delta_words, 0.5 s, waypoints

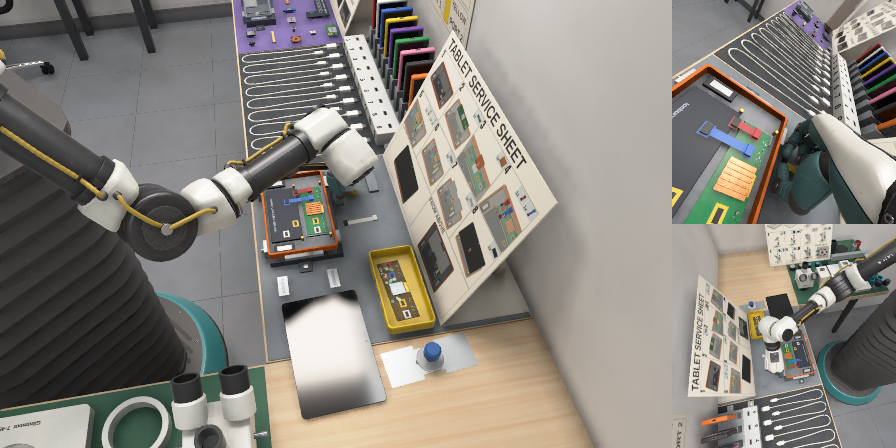R -11 776 725, 1 100 0, -10 0 99, 1, tips 18 34 106, 19 57 108, 7 44 68, -10 40 61, -21 40 55. Base. Camera 1541, -1 77 64, 100 2 0

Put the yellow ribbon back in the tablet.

R left 34 up 38 near 37 tipaway 0 close 1t500504498i500495498m500500496r500501496l500501498 B500500500
